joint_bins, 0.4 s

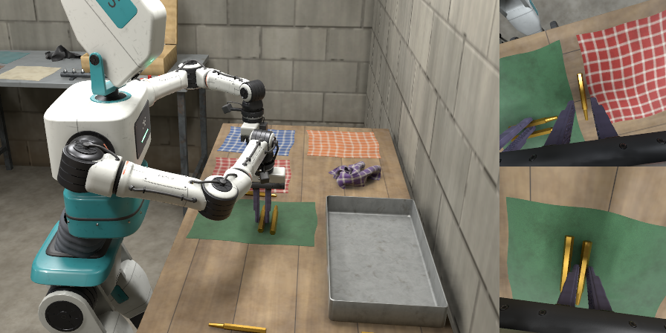R joints 72 -2 -78 74 71 -89 -12, 457 104 19, 1 14 -99, -100 9 0, 17. L joints 91 61 -88 111 91 -92 39, 427 283 92, 0 0 -100, 20 98 0, 34. Torso joints 330. Base. Camera 432 -1441 876, -1 91 -41, 100 1 0

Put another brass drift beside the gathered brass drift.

128 128 128 128 128 128 128 64 128 128 128 128 128 128 128 68 128 128 128 128
